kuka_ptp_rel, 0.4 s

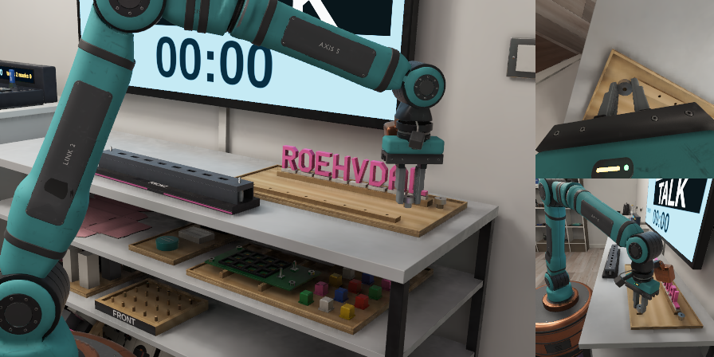R joints 16 16 94 0 70 -86, 774 -206 66, 0 0 -100, -94 34 0, 23. Base. Camera 14 -1197 416, 40 88 -25, 91 -41 3

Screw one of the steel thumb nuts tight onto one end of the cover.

PTP_REL {A1 -2.35, A2 -6.25, A3 5.06, A4 0.04, A5 1.16, A6 -15.84}
GRIP(0.0)
